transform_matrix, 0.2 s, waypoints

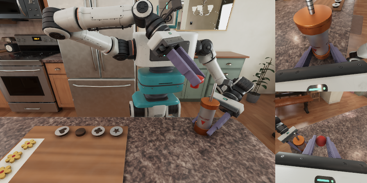R 463 -41 275, 55 52 -65, 69 -72 0, 40. L 403 76 21, 23 -76 -60, -96 -29 0, 65. Base. Camera 783 -273 411, -88 15 -45, 17 99 0
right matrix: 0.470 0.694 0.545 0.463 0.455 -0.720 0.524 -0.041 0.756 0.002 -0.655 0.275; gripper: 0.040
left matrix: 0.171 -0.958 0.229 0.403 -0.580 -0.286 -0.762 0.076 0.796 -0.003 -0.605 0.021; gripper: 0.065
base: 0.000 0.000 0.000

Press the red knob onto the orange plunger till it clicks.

right matrix: 0.379 0.808 0.451 0.441 0.526 -0.589 0.613 0.017 0.761 0.005 -0.648 0.276; gripper: 0.030
left matrix: 0.173 -0.958 0.229 0.403 -0.579 -0.287 -0.763 0.077 0.797 0.000 -0.604 0.021; gripper: 0.055
